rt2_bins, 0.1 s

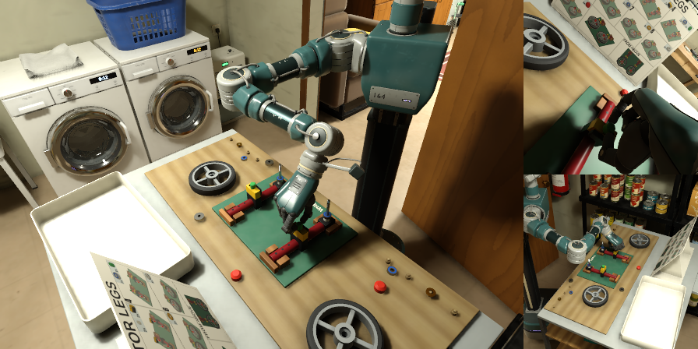R 552 -88 83, 0 0 -100, 95 -30 0, 8, tips 17 30 106, 19 61 107, 7 45 63, -10 43 56, -22 42 51. Base. Camera 1060 118 703, -67 -39 -64, -47 88 -5

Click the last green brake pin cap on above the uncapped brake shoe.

0 128 128 135 128 128 128 194 128 127 128 128 130 128 128 128 130 128 127 129 128 128 129 128 128 128
